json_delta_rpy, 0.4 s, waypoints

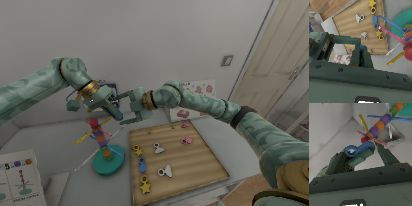R 491 -71 353, 51 76 -41, -58 -5 -81, 85. L 487 -60 333, -26 -46 -85, 65 57 -50, 7. Base. Head -27 34. Camera 136 -41 616, 73 -38 -57, -46 -89 0

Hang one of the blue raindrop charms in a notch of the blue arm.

{"right": {"position": {"x": -13.3, "y": -30.4, "z": -8.1}, "rotation": {"roll": -1.1, "pitch": 3.4, "yaw": -1.0}}, "left": {"position": {"x": 28.9, "y": 34.7, "z": 8.8}, "rotation": {"roll": 0.5, "pitch": -5.7, "yaw": -0.5}, "grip": 0.00}, "base": {"forward": 0.0, "left": 0.2, "turn_left": 0.0}}
